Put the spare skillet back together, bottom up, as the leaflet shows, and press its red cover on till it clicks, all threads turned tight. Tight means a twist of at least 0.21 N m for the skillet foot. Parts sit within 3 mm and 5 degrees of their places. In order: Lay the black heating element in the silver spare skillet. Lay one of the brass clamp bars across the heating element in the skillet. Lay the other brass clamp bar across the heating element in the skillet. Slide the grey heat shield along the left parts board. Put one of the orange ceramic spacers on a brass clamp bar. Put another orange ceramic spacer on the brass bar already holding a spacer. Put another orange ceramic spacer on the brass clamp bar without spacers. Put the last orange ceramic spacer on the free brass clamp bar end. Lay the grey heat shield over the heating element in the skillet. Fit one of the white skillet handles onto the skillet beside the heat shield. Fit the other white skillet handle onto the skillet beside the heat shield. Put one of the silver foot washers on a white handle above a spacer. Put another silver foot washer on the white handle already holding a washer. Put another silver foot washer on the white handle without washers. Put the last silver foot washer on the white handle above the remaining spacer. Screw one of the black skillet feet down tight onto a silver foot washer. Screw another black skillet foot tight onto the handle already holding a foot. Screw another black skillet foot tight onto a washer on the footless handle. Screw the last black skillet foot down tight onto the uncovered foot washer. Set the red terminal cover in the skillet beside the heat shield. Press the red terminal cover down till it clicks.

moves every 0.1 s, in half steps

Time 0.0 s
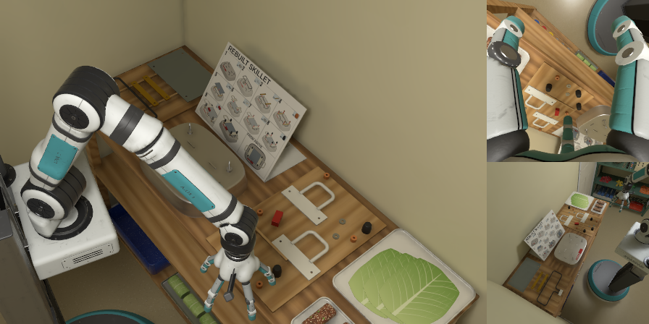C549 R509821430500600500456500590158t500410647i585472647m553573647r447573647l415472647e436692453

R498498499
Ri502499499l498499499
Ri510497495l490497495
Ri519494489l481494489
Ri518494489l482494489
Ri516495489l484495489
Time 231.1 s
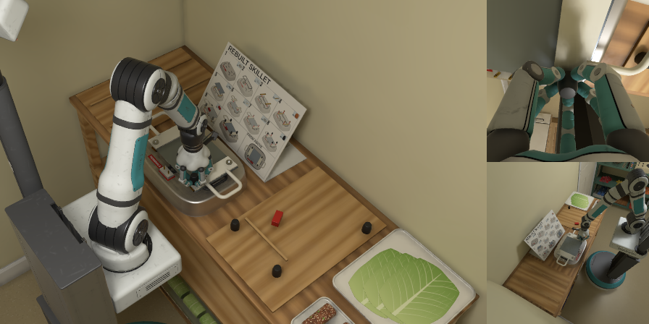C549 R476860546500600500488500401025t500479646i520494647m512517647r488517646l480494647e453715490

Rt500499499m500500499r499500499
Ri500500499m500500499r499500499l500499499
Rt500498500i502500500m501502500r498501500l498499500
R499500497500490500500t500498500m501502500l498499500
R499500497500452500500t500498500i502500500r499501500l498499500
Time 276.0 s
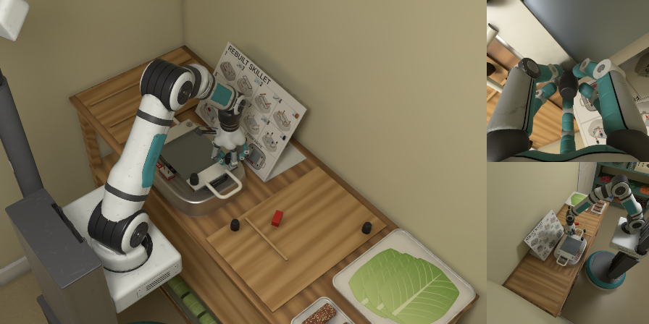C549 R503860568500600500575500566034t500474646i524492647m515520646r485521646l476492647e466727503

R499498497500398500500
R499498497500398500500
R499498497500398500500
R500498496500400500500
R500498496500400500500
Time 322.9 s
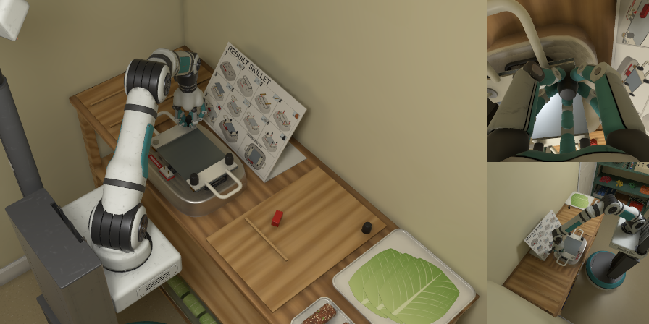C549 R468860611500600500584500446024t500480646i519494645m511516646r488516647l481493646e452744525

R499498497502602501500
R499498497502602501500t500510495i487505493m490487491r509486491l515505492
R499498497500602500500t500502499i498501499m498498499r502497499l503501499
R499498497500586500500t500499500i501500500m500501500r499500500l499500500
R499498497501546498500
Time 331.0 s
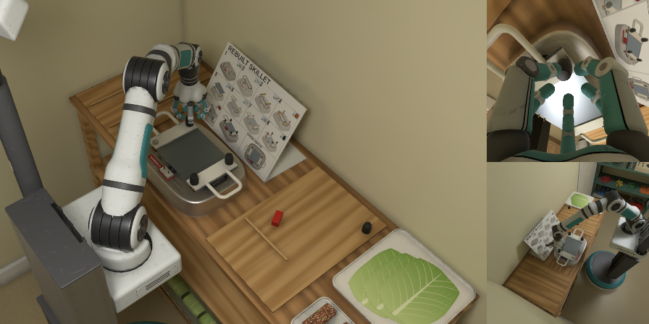C549 R471850609500600500565500424042t500471647i527490647m517523647r484524647l473491646e452739521

R567484454500470500500
R584496445500458500500
R593502442501448498500
R597506435501438498500
R598506433499430497500
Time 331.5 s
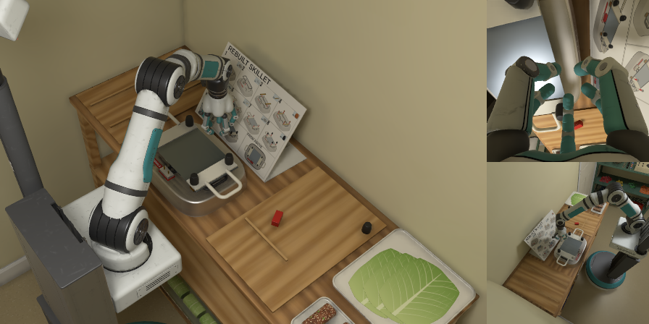C549 R496851593501600501593500464042t500471647i527490647m517523647r484524647l473491646e461733513

R597506435499426497500
R595508438499422497500
R593510439499420497500
R592508441500418496500
R589508441500416496500
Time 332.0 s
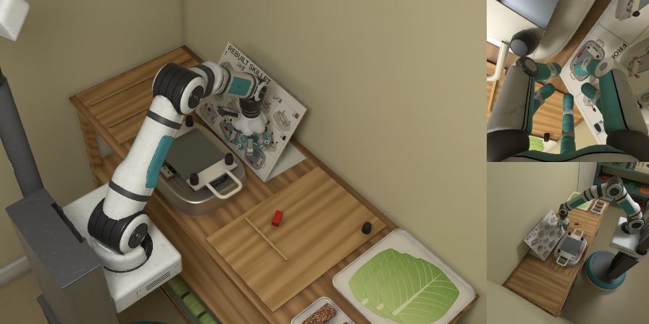C549 R522854576502600502592497538042t500471647i527490647m517523647r484524647l473491646e472732506

R588510443498416496500
R585510444498418496500
R585510444499418495500
R585510444499416495500
R584510445499416495500
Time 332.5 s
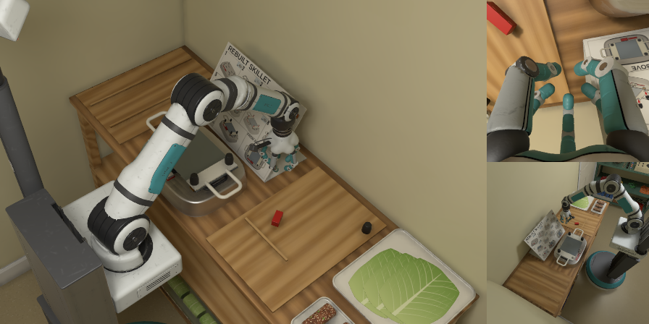C549 R546857561504600503537496593042t500471647i527490647m517523647r484524647l473491646e484735501

R584510445499418495500
R585512444497418493500
R586514442496418495500
R589512441496420495500
R592514441497418493500
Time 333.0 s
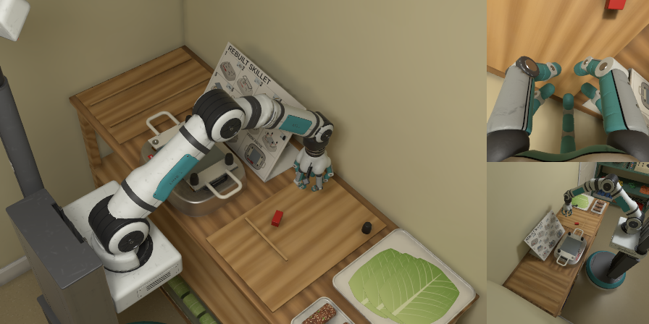C549 R571861546505600504461498592042t500471647i527490647m517523647r484524647l473491646e496742495

R594516437497418493500
R597518435497422493500
R599518436497426493500
R599520436497430493500
R593520439497440493500
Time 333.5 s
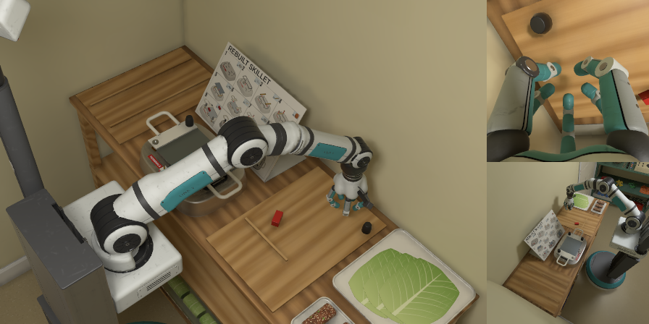C549 R598867528506600505410503544042t500471647i527490647m517523647r484524647l473491646e510756488

R585522444498450496500
R570522453498462496500
R551524465499474497500
R531516479499486497500
R512506491499494497500
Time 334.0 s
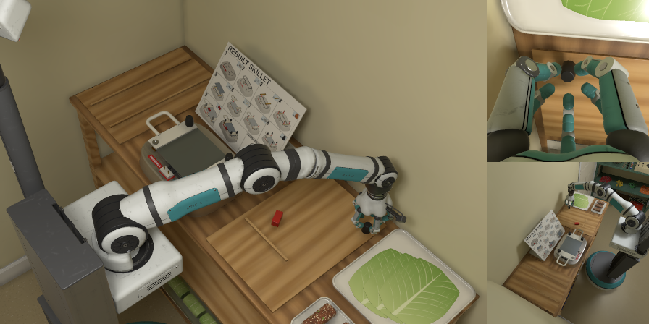C549 R614873518506600506402505518042t500471647i527490647m517523647r484524647l473491646e519773483

hold
hold
hold
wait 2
R497498501
hold
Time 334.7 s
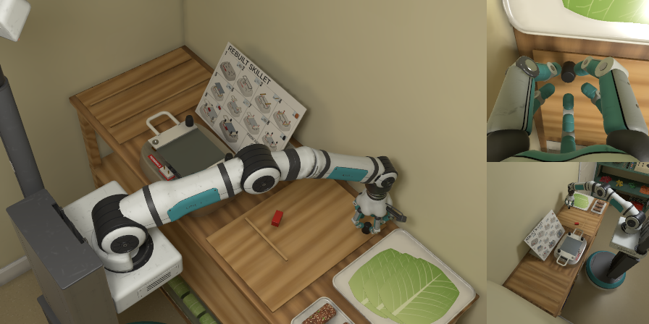C549 R613873519507600505402506518042t500471647i527490647m517523647r484524647l473491646e519774483

R497496501
hold
hold
R497508501498494503500
R498516503493488508500
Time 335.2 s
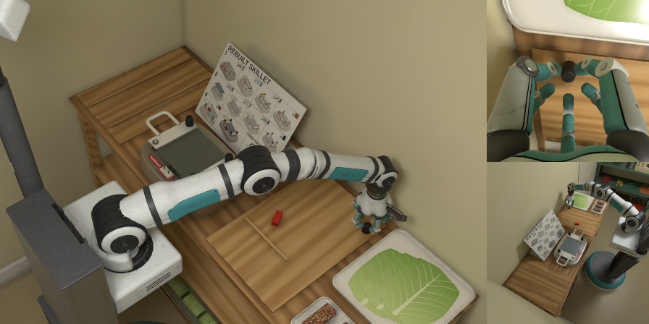C549 R613874519505600504401504515042t500471647i527490647m517523647r484524647l473491646e519775483

R501520503492486509500
R499520502493488508500
R498524499495494504500
R497526498
R497524498
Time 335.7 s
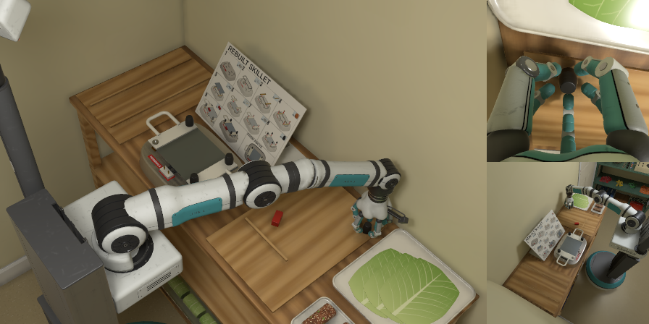C549 R614880519500600500400500508042t500471647i527490647m517523647r484524647l473491646e521791485

R496516500
R496508500
R498500499
hold
Rt500502500i499501500m498499500r500498500l501500500
Rt500506500i496502500m497496500r502495500l505501500
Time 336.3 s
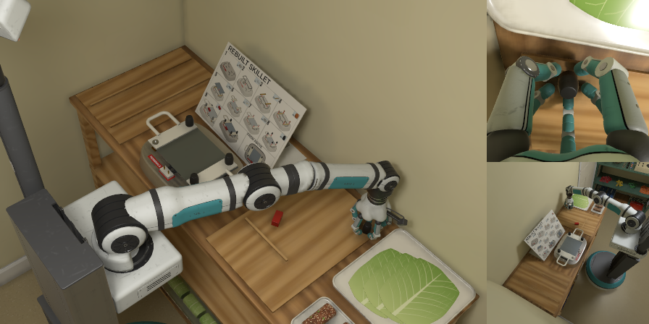C549 R614883519500600500400500508042t500471647i527490647m517523647r484524647l473491646e521793485

Rm497496500
Rt500506500i495502500m497496500r503496500l505501500
Rt500506500i495502500m497496500r503496500l505502500
Rt500506500i495502500m497496500r503496500l505502500
Rt500501500i495502500m499499500r503496500l505502500
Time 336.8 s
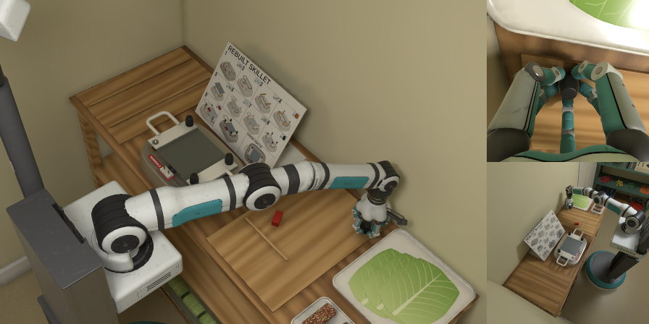C549 R614883519500600500400500508028t500480648i521493647m513519647r487518647l479493647e521793485

Rt500500499i499500500m500500499r501499499l505502500
Rt500506497i494502497m495493496r504494496l505502497
Rt500513494i486505492m490486492r509488492l513504492
Rt500514493i483506490m488484490r510485491l515505490
Rm489485491r510486491
hold
Rt500513494i483505491m489484491r511486491l515505492
Rt500513493m489484490r511485490l515505491
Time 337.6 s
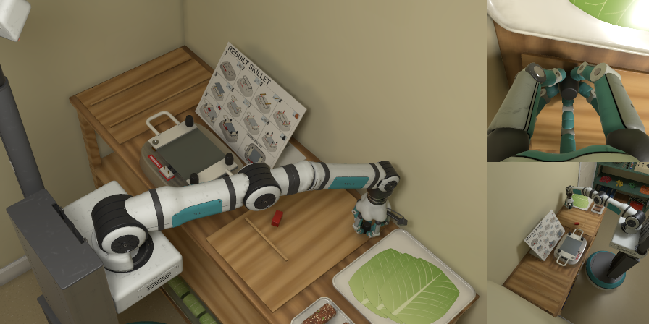C549 R614883519500600500400500508025t500482647i519494646m513518647r488517646l482494646e521793485

Rt500514493i483505490l516505491
Ri482506490m488483489
R497498498r512484490
R495498497i481506489r512484489l517505490
Rt500515492m488482488r512483489
hold
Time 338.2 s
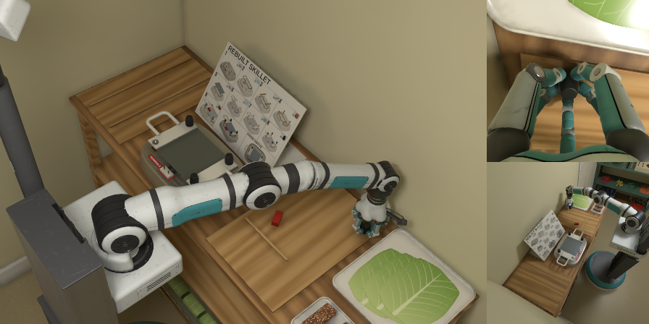C549 R613883519500600500400500508024t500482647i519494646m513517647r488517646l482494646e521792485

Ri480507488m487482488r513483488l518506489
Rt500516492
R497494498t500516491i479507487m487481487r513482487l519506488
R497488498
R496476500500498500500t500517491m486480486r514481487
R490466501l520506488
R477458507500496500500
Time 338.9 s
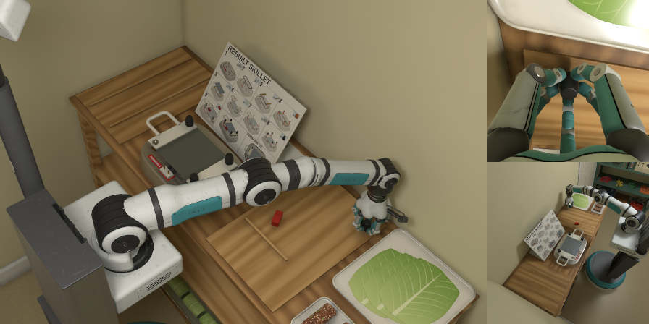C549 R613879519500600500400500507024t500482647i519494646m513517647r488517646l482494646e521787485

R456456515500494500500
R438456521500492500500
R421458527500488500500
R409458532500486500500
R399460535500484500500
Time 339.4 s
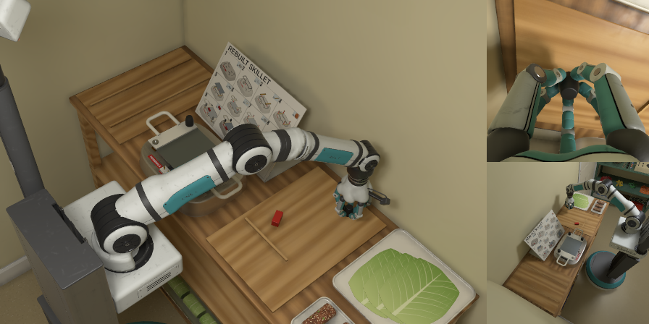C549 R595867526501600500400501498024t500482647i519494646m513517647r488517647l482494646e511758488

R393464538499480502500
R390468539501478503500
R390470539501478503500
R390472539499476502500i478508486l519507488
R390474539500474500500
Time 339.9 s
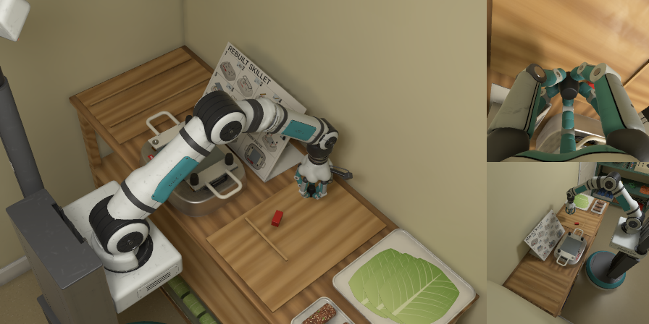C549 R568859537500600500402500479024t500482647i519494646m513517647r488517647l482494646e495738491

R391474537502474501500
R391476537501474503500
R392478540499474502500
R390480539499474502500
R390480539502472501500
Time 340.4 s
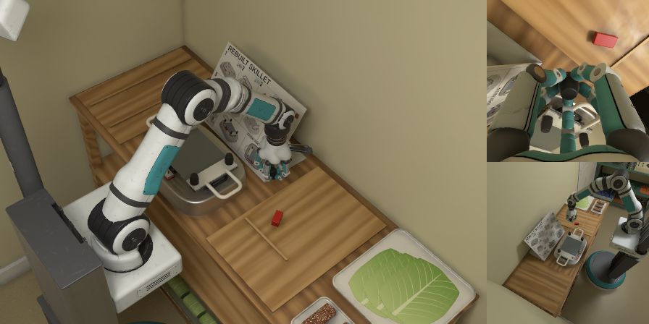C549 R534853550500600500412500453024t500482647i519494646m513517647r488517647l482494646e478726493

R391480537502472501500
R391482537499472502500
R394482537499474502500
R402484535502476501500
R409488532502478501500
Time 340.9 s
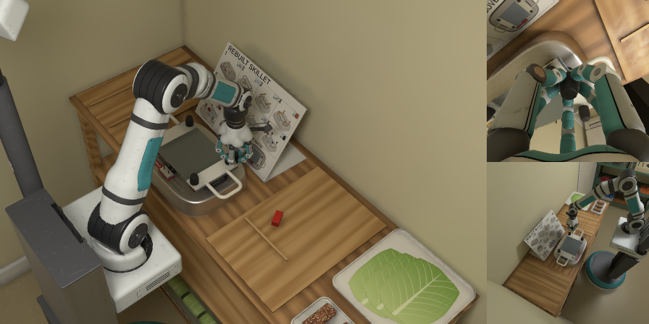C549 R505848561501600500427501432024t500482647i519494646m513517647r488517647l482494646e463720494

R408488533501478503500
R399488535499476502500
R393488538500476500500
R390488539502478501500
R391490537501480503500
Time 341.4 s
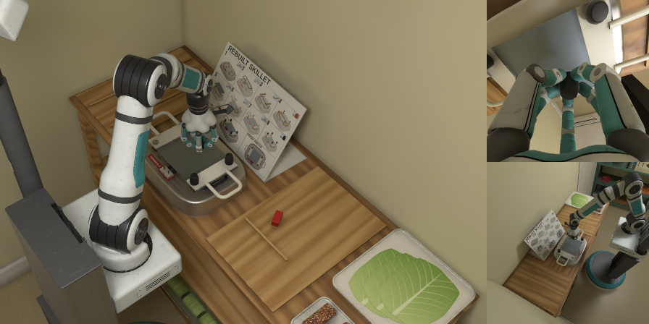C549 R479846571501600500442500418024t500482647i519494646m513517647r488517647l482494646e452718497

R391494537501480503500
R390498539502480501500
R390500539500484500500
R397508536500486500500
R411518531501488503500
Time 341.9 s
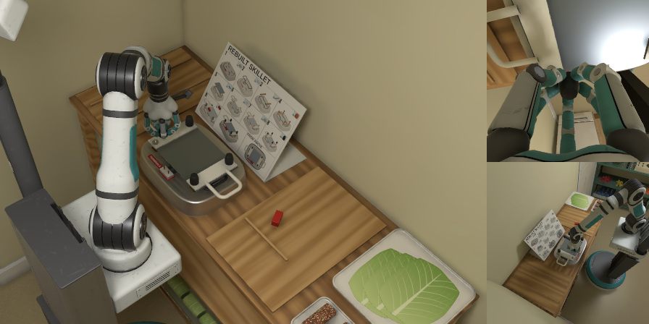C549 R446846584501600500459500409024t500482647i519494646m513517647r488517647l482494646e441721503

R445530518501494503500
R475538506502498501500
R493528500502498501500m487479486r514481486l519506489
hold
hold
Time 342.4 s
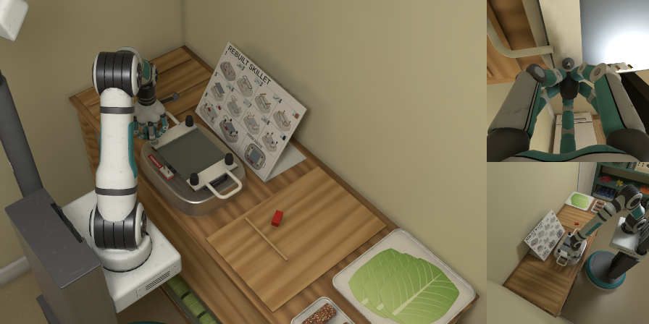C549 R438853587500600500462500407024t500482647i519494646m513517647r488517647l482494646e438725508

hold
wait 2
R502498497
R503498495
hold
hold
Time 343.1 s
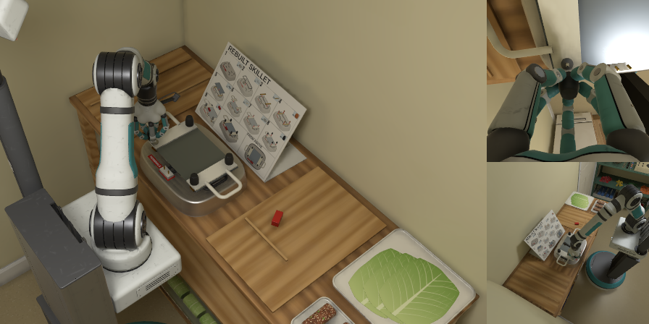C549 R439853587500600500462500407024t500482647i519494646m513517647r488517647l482494646e438724508

R501498498
hold
R503502499
R509510505
R511516509
R510516506
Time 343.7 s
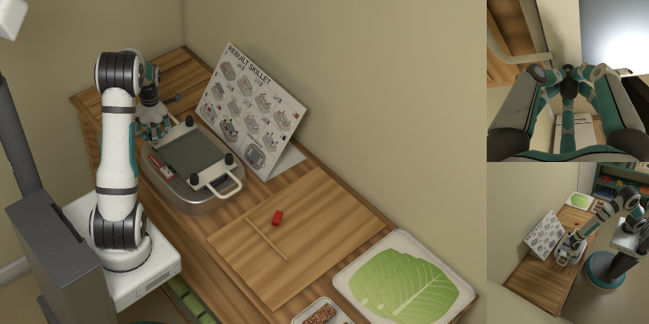C549 R440856588500600500462500407024t500482647i519494646m513517647r488517647l482494646e439726510

R504514500
R501510498
R499508497
R499508497
R500506496500520500500
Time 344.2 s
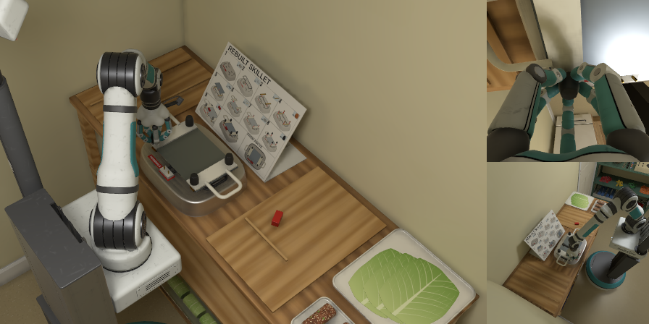C549 R441859589500600500462500407024t500482647i519494646m513517647r488517646l482494646e439728513

R500502496500560500500
R502502497500590500500
R502502497500602500500
R502502497500602500500
R500502496500602500500t501516491i478509486m485480486l518505489
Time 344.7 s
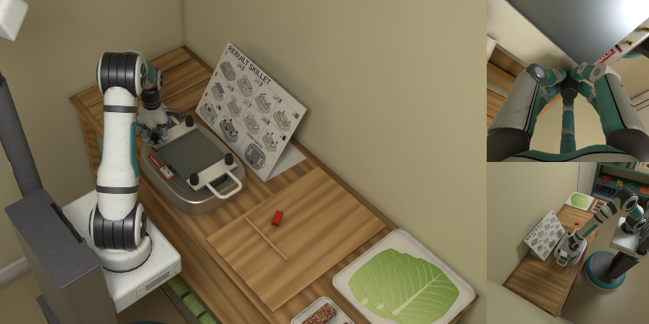C549 R441859589500600500408500461024t500482647i519494646m513517647r489517646l482495646e439728513

R500502496500604500500
R500502496500602500500
R500502496500602500500
R500502496500602500500
R500502496500602500500
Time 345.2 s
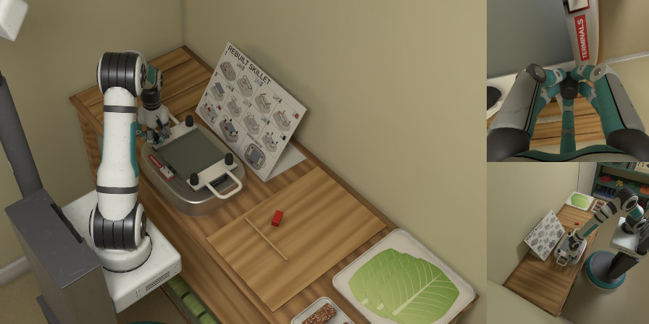C549 R441859588500600500416500554024t500482647i519494646m513517647r488517646l482494646e439728512

R499502495500602500500
R499502495500604500500
R499502495500604500500t501517491
R499502495500602500500t501517491
R499502495500602500500t501517491
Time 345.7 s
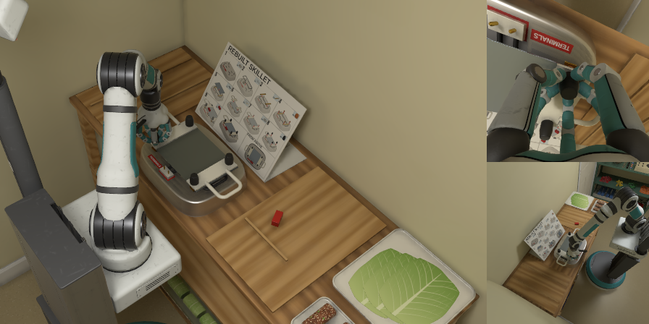C549 R441859588500600500488500599024t500482647i519494646m513517647r488517646l482494646e439728512

R498502496500602500500t501516491
R498502496500602500500t501516491r513480486
R498502496500602500500t501516491
R498502496500602500500t501517491
R498502496500602500500t501517491
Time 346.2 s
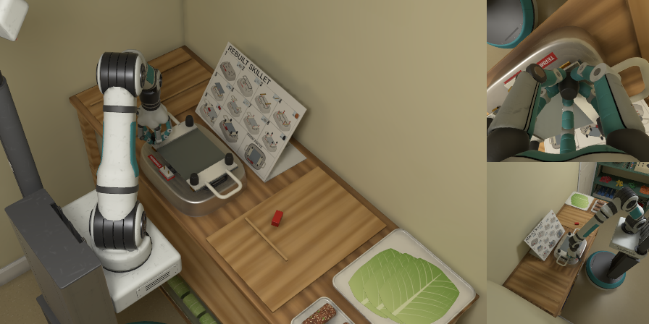C549 R441859588500600500581500559024t500482647i519494646m513517647r488517646l482494646e439728512

R499502497500602500500t501516491
R499502497500604500500t501516491l518505490
R499502497500604500500t501517491
R499502497500602500500t501517491
R499502497500602500500t501516491
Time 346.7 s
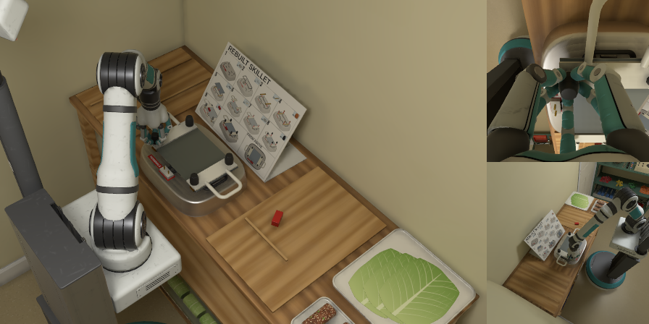C549 R440860588500600500594500466024t500482647i519494646m513517647r488517646l482494646e439728513

R499502497500602500500t501516491
R499502497500602500500t501516491
R499502497501602498500t501517491
R501502498501596498500t501517491
R499502497500560500500t501516491r514481486
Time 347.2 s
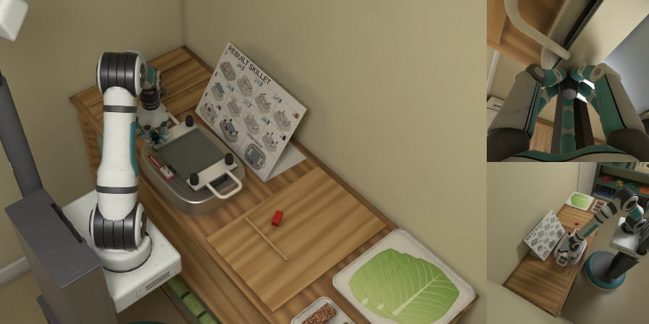C549 R441860589500600500527500404024t500482647i519494646m513517647r488517646l482494646e439728513

Rt501516491
R499502497500504500500t501516491l518506490
Rt501516491
Rt502516491
Rt501513494i483507490m489484490r510485491l514504493
Rt500504498i494502497m496494497r504495497l505501498
Rt500499500i501500500m500501500r500501500l499500500
hold
Rt500499500m500500499r499500500
Ri500500499m500500499r499500500l499500500
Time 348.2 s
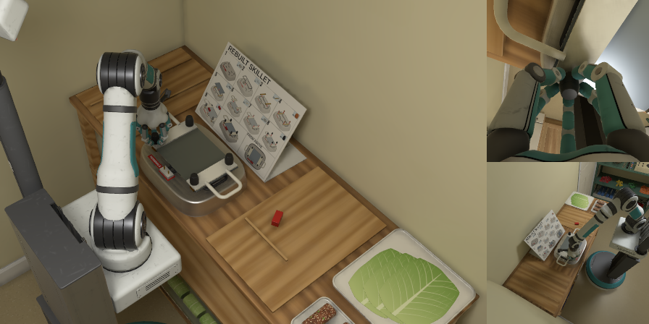C549 R441860589500600500518500402028t500480647i521494647m514519647r487519647l481494646e439728513

Rt500497500i502499500m501502500r498502500l497499500
Rt500494499i505498500m503503500r497504499l495498500
Ri505498500m503503500l495498500
Rt500497500i503499500m501501500r499501500l497499500
R500498496500494500500i499500500m499499500r500499500
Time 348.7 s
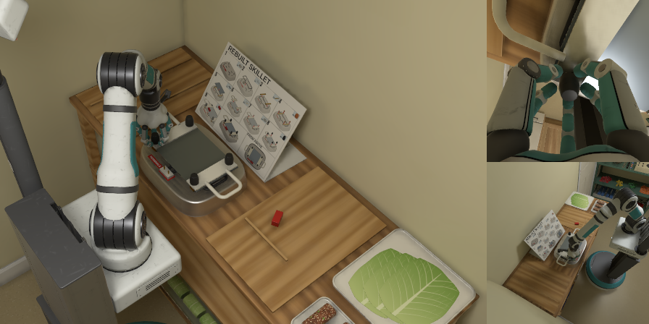C549 R441860589500600500518500402037t500474646i526492646m517522647r484522646l476492646e439728513

R499498497500456500500
R499498497500418500500
R499498497500402500500
R502498497500398500500
R501496498500398500500
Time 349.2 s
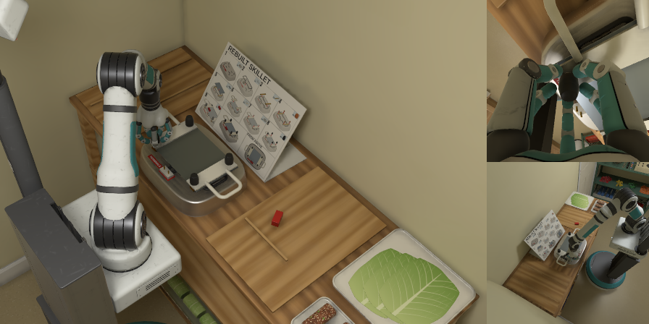C549 R441860588500600500578500438035t500474647i524492646m515521647r485521646l476492646e439728513

R499496497500398500500
R499498497500398500500
R500498496500398500500
R500498496500398500500
R499498497500400500500
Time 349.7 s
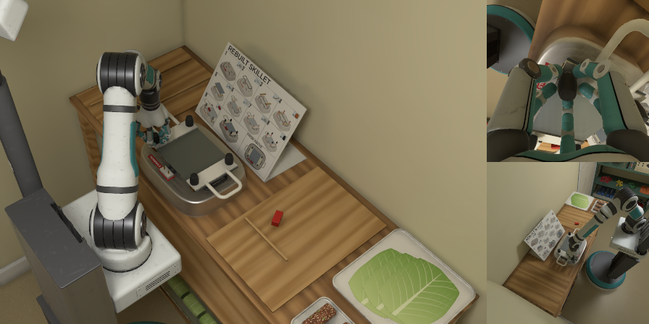C549 R441860588501600500595499530035t500474647i524492646m515521647r485521646l476492646e439728513

R499498497499400502500
R501496498499398502500
R501496498500398500500
R499498497500398500500
R500498496500398500500
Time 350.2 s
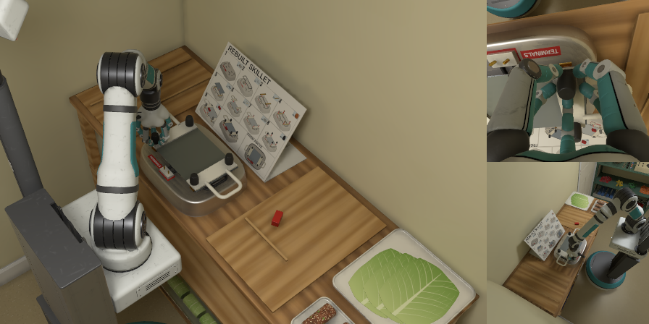C549 R441860589500600500538500593035t500474647i524492646m515521647r485521646l476492646e439728513

R500498496500398500500
R499496497500398500500
R499498497500398500500
R499498497500400500500
R500498496500400500500
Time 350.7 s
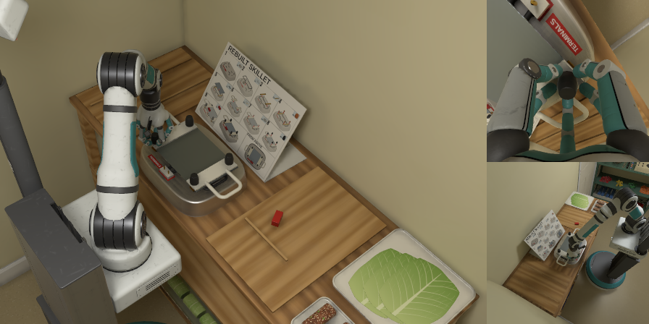C549 R441860588500600500436500577035t500474647i524492646m515521647r485521646l476492646e439728513

R499496497500398500500
R499496497500398500500
R499498497500398500500
R500498496500398500500
R502498497500398500500
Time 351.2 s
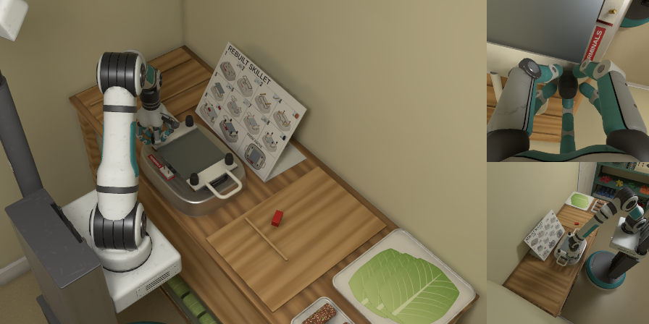C549 R441860588500600500401500490035t500474647i524492646m515521647r485521646l476492646e439728513

R501498498500398500500
R499498497500398500500
R499496497500400500500t500502500i499500500m499498500r501499500l501500500
R499496497502400501500t500506500i496501500m497496500r503497500l504501500
R500498496502406501500
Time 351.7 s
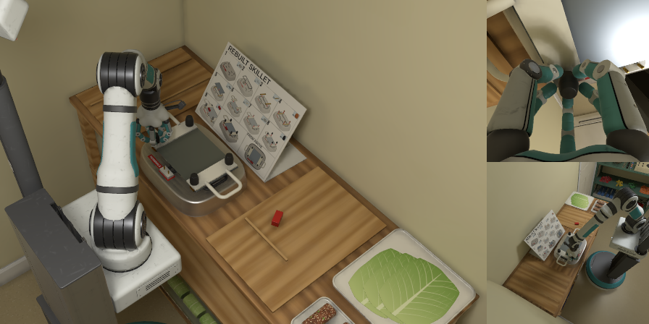C549 R441859588500600500453500412032t500476647i523493646m514519647r486520646l477492646e439728512

R500498496500442500500t500506500i495502500m496496500r503496500l504501500
R499498497500480500500t500501499i495502500m499499499r502496500l504502500
Ri497501500m500500499r500499500l500501500
R499498497500500500500t500509495i491502495m494490494r506492495l509503495
R499498497500508500500t500516492i482505488m488483489r511485489l517506489
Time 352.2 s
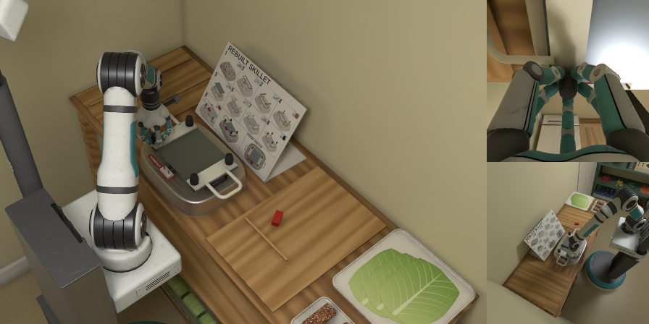C549 R441859588500600500477500403028t500479647i520494648m513518647r487518647l479493647e439728512

R499498497500544500500t500520489i475508483m484478484r515479484l524508484
R499498497500584500500t500519490m485479485l523507486
R499498497500600500500i477508485
R499498497500604500500
R499498497500604500500
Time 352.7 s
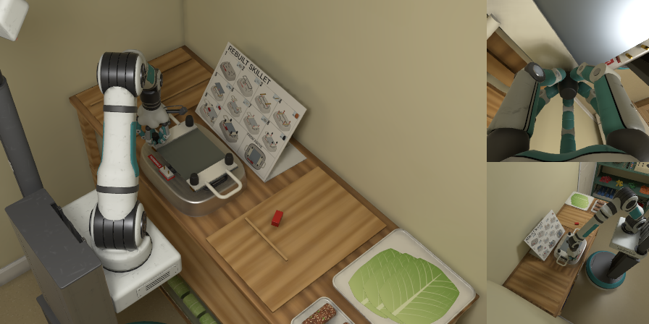C549 R441860588500600500418500443023t500481646i518494646m512516646r489517646l481494645e439728513

R499498497500604500500
R499498497500604500500
R499498497500604500500
R499498497501604498500
R499498497501604498500
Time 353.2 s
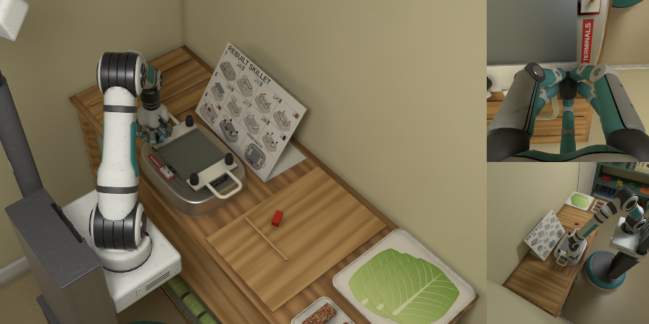C549 R441860588500600499404500529023t500481646i518494646m512516646r489517646l481494645e439728513

R499498497502604501500
R499498497502604501500
R499498497500604500500t500518490m485480486l522505486
R499498497500604500500
R499498497500604500500
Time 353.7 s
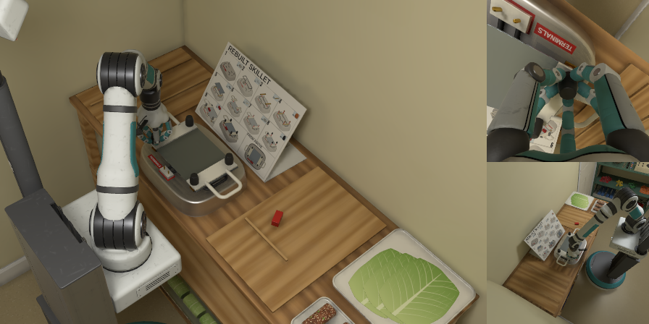C549 R441860588500600499472501596023t500481646i518494646m512516646r488517646l481494645e439728513

R499498497502602501500
R499498497503602499500
R499498497501604498500
R499498497500604500500
R499498497500604500500
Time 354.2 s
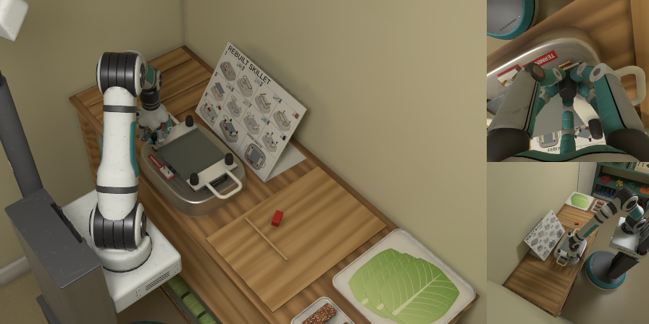C549 R441860588500600500572500569023t500481646i518494646m511516646r488517646l481494645e439728513

R499498497500604500500
R499498497500604500500
R500498496500604500500
R500498496501604498500
R500498496501604498500
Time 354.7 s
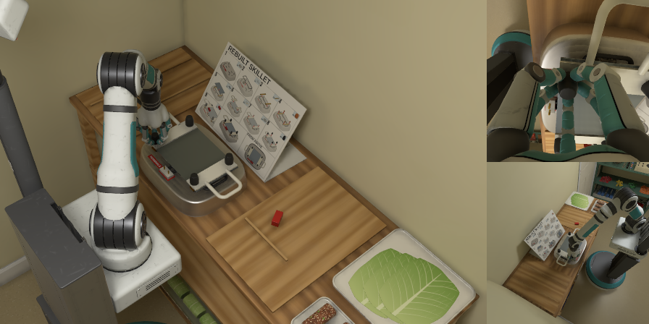C549 R441860588500600500597500476023t500481646i518494646m512516646r488517646l481494645e439728513

R499498497500604500500
R499498497500604500500t500516492i479507487m486482487r513482487l521505488
R500498496500604500500t500507497i490503495m493492495r506491495l510502495
R499498497500602500500t500499500i500500501m500500501r501500500l501500500
R499500497500576500500i501500500m500501500r500501500l499500500
